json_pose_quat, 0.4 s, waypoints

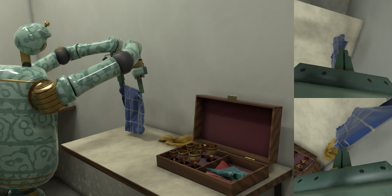R 609 -82 253, 13 -2 -99, 47 88 5, 1. L 606 87 271, 13 1 -99, 99 3 13, 2. Base. Camera -373 -1504 586, 57 80 -21, 80 -59 -8
{"right": {"position": [0.609, -0.082, 0.253], "rotation": [0.067, 0.242, 0.968, 0.009], "gripper": 0.001}, "left": {"position": [0.606, 0.087, 0.271], "rotation": [0.041, 0.696, 0.716, 0.048], "gripper": 0.002}, "base": [0.000, 0.000, 0.000]}

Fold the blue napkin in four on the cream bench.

{"right": {"gripper": 0.000}, "left": {"rotation": [0.041, 0.696, 0.715, 0.048], "gripper": 0.000}}
